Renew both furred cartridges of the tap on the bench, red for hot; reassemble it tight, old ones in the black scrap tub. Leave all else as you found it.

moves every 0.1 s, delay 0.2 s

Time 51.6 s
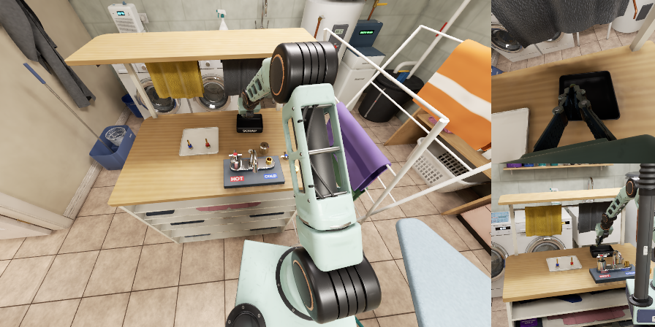C553 R497636441489577563598500517007e523532327

hold
R500508500
R500517500
R500523500
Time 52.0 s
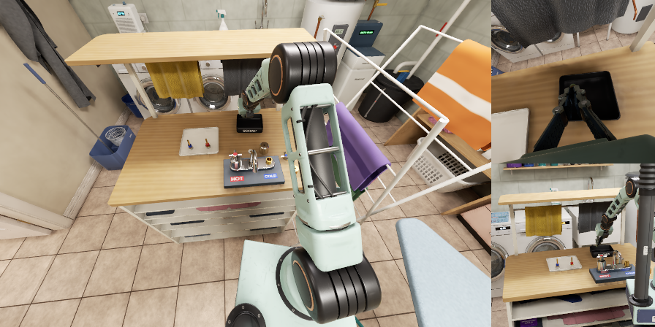C552 R497636441489576564599500517007e522532327

R500522500
R500517499
R501511500
R501505499
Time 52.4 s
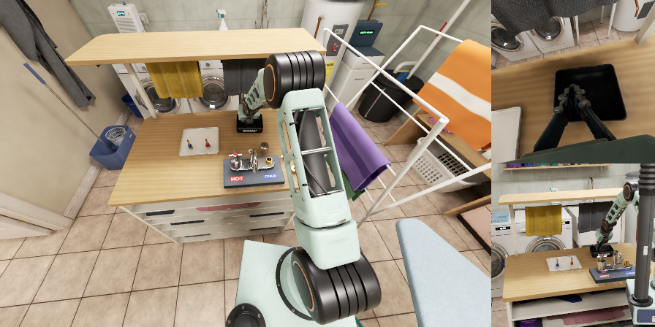C552 R497646441489576564599500517007e520536330

R500501500
hold
hold
R500500500500500500517
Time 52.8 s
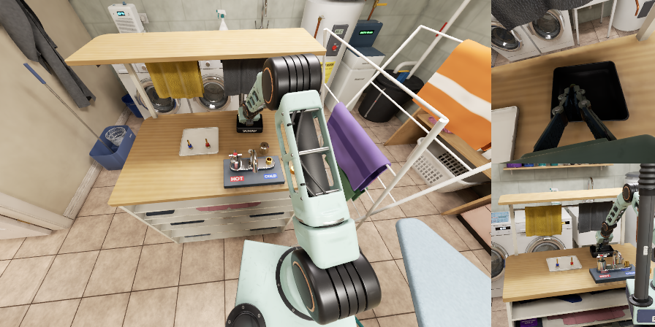C552 R497648441489576564599500517007e520538331

hold
hold
hold
hold
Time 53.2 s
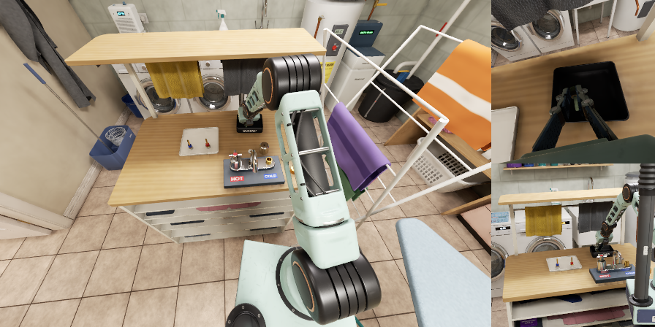C552 R497648441489576564599500517022e519538331

hold
R500489500
R498476499
R490466494498499499500
